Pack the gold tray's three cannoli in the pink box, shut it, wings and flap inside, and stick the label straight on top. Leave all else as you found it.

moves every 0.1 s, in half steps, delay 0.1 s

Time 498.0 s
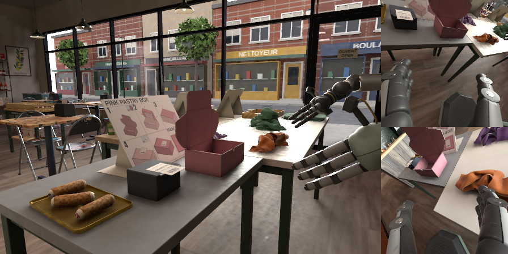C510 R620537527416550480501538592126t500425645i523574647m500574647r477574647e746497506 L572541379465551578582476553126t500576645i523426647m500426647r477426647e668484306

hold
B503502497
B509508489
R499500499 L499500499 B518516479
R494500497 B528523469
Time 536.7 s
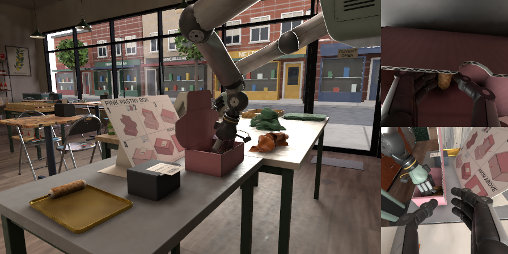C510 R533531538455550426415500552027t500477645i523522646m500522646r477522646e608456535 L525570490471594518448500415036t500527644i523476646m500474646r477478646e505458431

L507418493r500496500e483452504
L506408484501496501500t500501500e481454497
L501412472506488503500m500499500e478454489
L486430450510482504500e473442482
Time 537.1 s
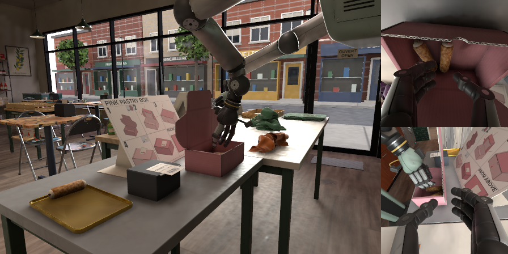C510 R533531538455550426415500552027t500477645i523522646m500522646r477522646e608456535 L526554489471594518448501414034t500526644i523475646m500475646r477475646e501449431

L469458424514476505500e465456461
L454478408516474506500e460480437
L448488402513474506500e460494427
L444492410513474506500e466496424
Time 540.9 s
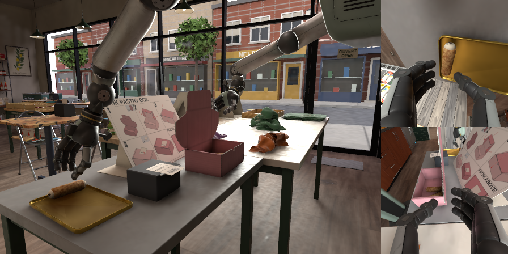C510 R533531537455550426415500552027t500477645i523522646m500522646r477522646e608456535 L413561421460591488576526441038t500529644i523473646m500473646r477473646e486449388

L500542500504502504500i500499500
L499534501
L500526500
L501512499
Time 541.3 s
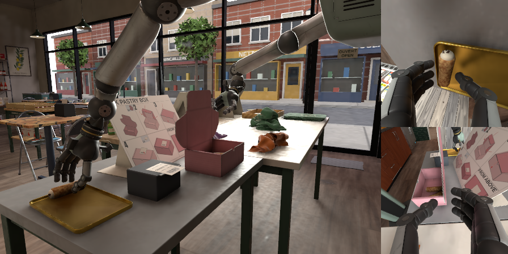C510 R533531537455550426415500552027t500477645i523522646m500522646r477522646e608456535 L413570422458590490575529440042t500531644i523471646m500471646r477471646e488455391

hold
hold
hold
Lt500499500i500501500m500501500r500501500
Lt500496500i500505500m500505500r500504500
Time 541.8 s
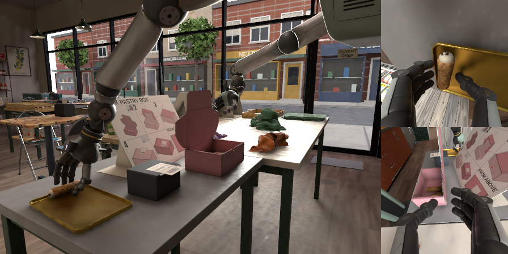C510 R533531537455550426415500552027t500477645i523522646m500522646r477522646e608456535 L412571421458590491575529441042t500531644i523471646m500471646r477471646e489457392

hold
Li500505500m500505500r500504500
Lt500496500i500505500m500505500r500504500
Li500505500m500504500r500504500
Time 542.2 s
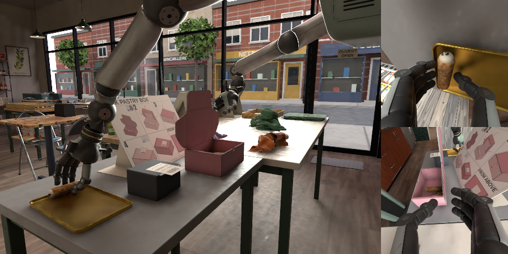C510 R533531537455550426415500552027t500477645i523522646m500522646r477522646e608456535 L412571421458590490575529440034t500528644i523476646m500476646r477475646e489457392

Lt500496500i500505500m500504500r500504500
Lt500496500i500505500m500505500r500504500
Li500505500m500501500r500504500
Lt500501500i500499500m500499500r500504500
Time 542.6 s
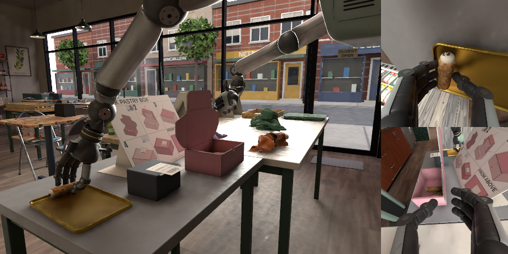C510 R533531537455550426415500552027t500477645i523522646m500522646r477522646e608456535 L412571422457590491575529441027t500524645i523481647m500480647r477479646e489457392

Lr500504501
Lr500504501
Lt500501500r500504500
Lt500499500i500501500m500501500r500501500
Lt500494499i500504499m500503499r500503499
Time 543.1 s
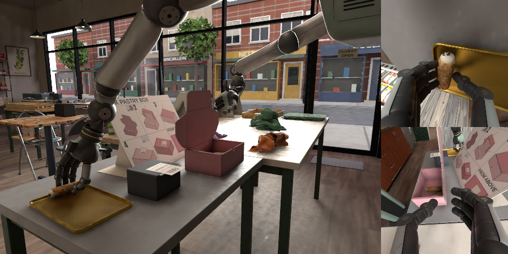C510 R533531537455550426415500552027t500477645i523522646m500522646r477522646e608456535 L412571421457590490575529441029t500526645i523480647m500479647r477484647e489457392

Lt500492498i500505499m500505499r500504498
L504494498t500494498i500504499m500503499
L504476498t500493498i500504499m500503499r500504498
L507456501499502501500t500492498m500504499r500505499
L524442503497514506500t500491498i500505499r500504499
